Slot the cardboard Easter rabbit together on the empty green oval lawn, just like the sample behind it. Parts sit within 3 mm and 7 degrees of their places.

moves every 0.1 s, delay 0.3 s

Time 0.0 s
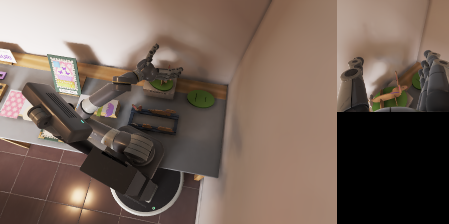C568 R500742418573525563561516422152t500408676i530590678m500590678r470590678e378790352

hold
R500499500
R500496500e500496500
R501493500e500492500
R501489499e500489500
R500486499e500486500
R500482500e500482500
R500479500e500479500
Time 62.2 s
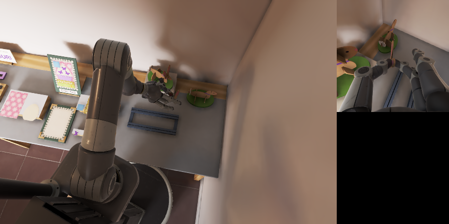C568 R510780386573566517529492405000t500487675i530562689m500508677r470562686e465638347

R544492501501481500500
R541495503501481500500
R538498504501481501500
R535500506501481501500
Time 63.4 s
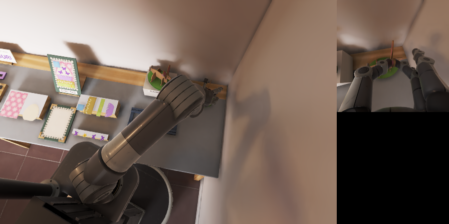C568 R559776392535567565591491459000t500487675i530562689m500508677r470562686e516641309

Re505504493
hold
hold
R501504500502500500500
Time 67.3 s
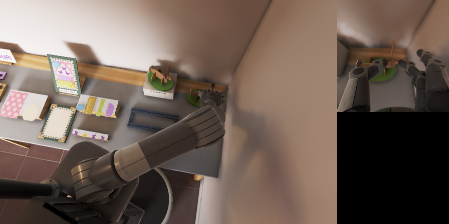C568 R565787394525565572596493473026t500475676i530570684m500524678r470548681e527656300

R497485480i500495500r500496498
R496484479i500495500
R490483479i500495499
R484481479i500495499
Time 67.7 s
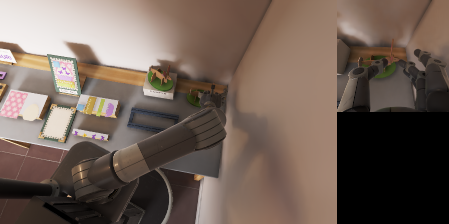C568 R564782387525565572596493473026t500475676i530564684m500524678r470542679e527651295

R476479481i500495499e488473491
R472479483i500495499e485472494
R474482487i500495499e486476496
R481487490i500495499e490483497
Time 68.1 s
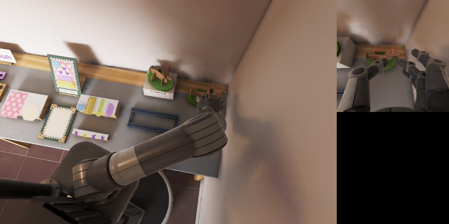C568 R557774378525565572596493473026t500475676i530557683m500525678r470541678e523640290

R490493495i500495499
Ri500495498
Ri500495498
Ri500495498
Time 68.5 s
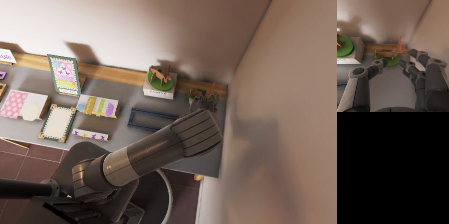C568 R549768373525565572596492473026t500475676i530551682m500525678r470541678e518632288

Ri500495498
Ri500495498
hold
hold
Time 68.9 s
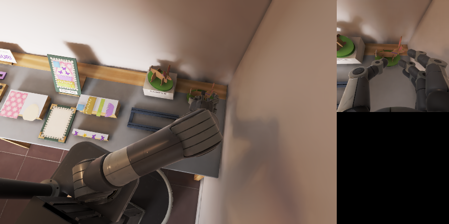C568 R549768374525565572596493473026t500475676i530544679m500525678r470541678e519632288

hold
hold
hold
hold
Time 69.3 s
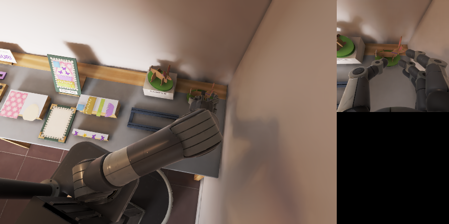C568 R549768374525565572596493473026t500475676i530541678m500525678r470541678e519632288

hold
hold
hold
hold
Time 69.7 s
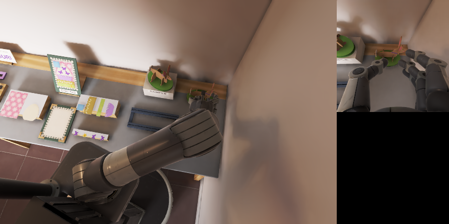C568 R549768374525565572596493473026t500475676i530541678m500525678r470541678e519632288

done
